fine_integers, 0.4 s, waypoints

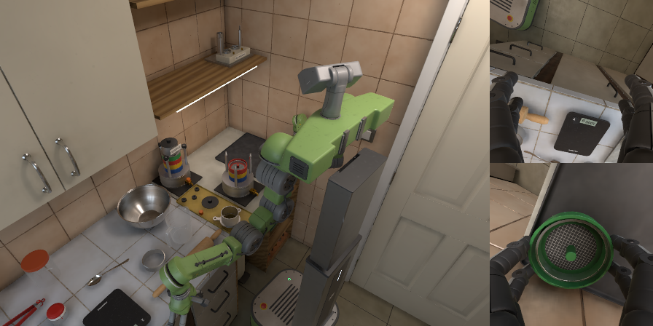R 464 -492 38, -1 1 -100, 77 64 0, 90, tips 20 -54 147, 18 53 147, -18 53 147, -18 -54 147. L 78 637 183, 0 0 -100, -45 89 0, 126, tips 18 74 147, 18 -74 147, -18 -74 147, -18 74 147. Base. Camera -384 824 1221, 55 -55 -63, -71 -71 0
46398,-49198,3757,-13245,-28399,-29,9028,1965,-5370,14724,1842,5258,14721,-1842,5279,14710,-1842,-5356,14679,7824,63701,18331,7330,-30518,0,12610,1842,7401,14657,1842,-7407,14654,-1842,-7407,14654,-1842,7408,14653,0,0,0

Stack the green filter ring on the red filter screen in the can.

47222,-45609,8630,-12558,-28721,-17,7528,1816,-2542,14516,1842,850,14022,-1842,876,14007,-1842,-859,13978,7795,63667,18359,7332,-30526,2,12610,1842,7401,14657,1842,-7408,14653,-1842,-7408,14653,-1842,7409,14653,-2,-4,0
